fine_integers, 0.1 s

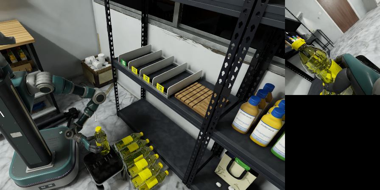R -120 -412 338, -2 -99 -15, -100 3 0, 64, tips 14 9 124, 20 87 126, 3 88 125, -14 89 121, -28 86 110. Base. Camera -889 -469 1360, 74 -22 -64, -27 -96 1
-12037,-41201,33821,13009,-13365,11169,6418,1433,857,12438,1971,8744,12599,343,8806,12516,-1359,8885,12117,-2754,8583,11019,0,0,0

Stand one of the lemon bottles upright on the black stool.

-11953,-40970,33410,13304,-13399,10941,4928,1921,4637,11634,2011,7318,12536,442,7543,12349,-1237,8158,12118,-2804,8851,10917,-11,5,0
